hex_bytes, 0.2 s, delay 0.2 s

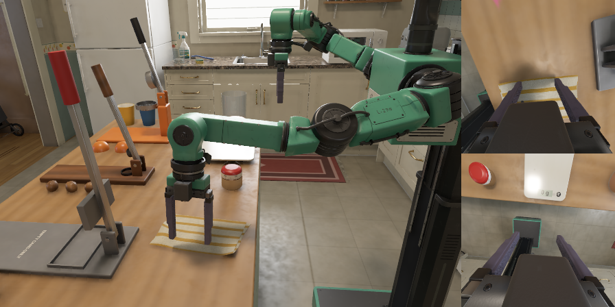R 153 265 1054, 0 100 0, 10 0 99, 80. L -99 446 575, -4 99 -13, -97 0 25, 70. Camera 485, -1 41 91, 100 2 0

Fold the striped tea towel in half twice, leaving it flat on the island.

8008008008008008000007FD7FA81880080080020B
